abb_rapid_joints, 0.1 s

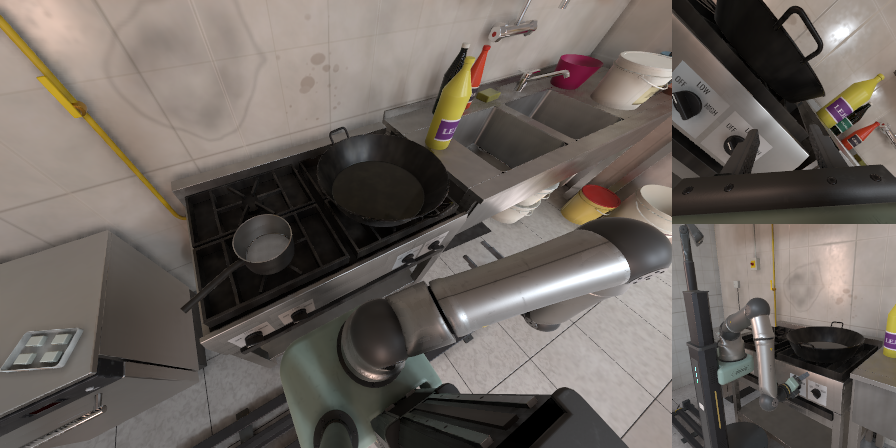R joints 103 60 -7 105 -104 -100 -41, 115 -451 820, 100 0 1, 0 -59 81, 60. Torso joints 448. Base. Camera -2 116 1451, 53 -27 -80, -46 -89 0
MoveAbsJ [102.7,60.1,-6.6,105.5,-104.4,-99.8,-41.4], vmax, fine, tool0;
g_MoveTo 59.7;
Set_torso [448.2];
Set_base [0.0,0.0,0.0];

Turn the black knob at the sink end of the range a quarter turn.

MoveAbsJ [102.6,67.2,-6.0,102.0,-103.5,-98.2,-47.0], vmax, fine, tool0;
Set_base [0.0,0.2,0.0];
